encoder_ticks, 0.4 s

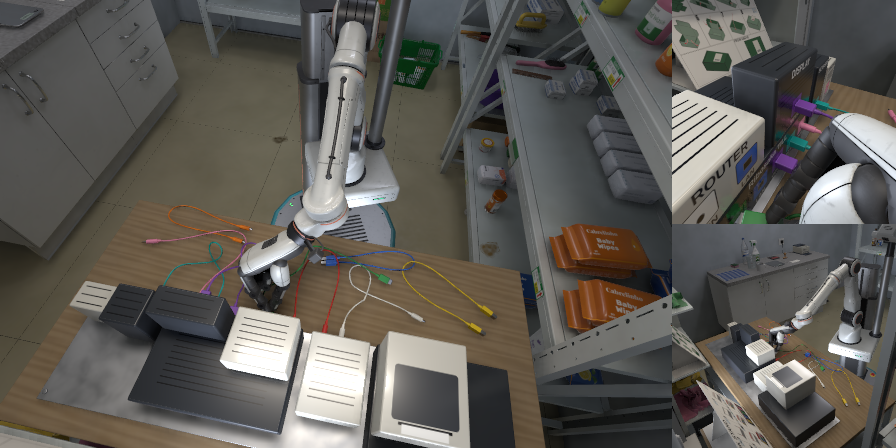R joints 22 4 119 -71 46 123, 562 -324 48, 47 -12 -87, -25 -97 0, 0, tips 11 51 176, 26 61 174, 9 62 92, -14 59 82, -30 58 74. Torso joints 342. Base. Camera 867 -267 810, -54 18 -82, 23 97 5
2297,2097,3407,1238,2570,3444,0,11,51,176,26,61,174,9,62,92,-14,59,82,-30,58,74,342,0,0,2048

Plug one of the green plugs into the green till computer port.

2292,2105,3402,1226,2575,3455,0,22,58,175,25,63,175,9,63,94,-14,59,84,-30,57,76,342,0,0,2049
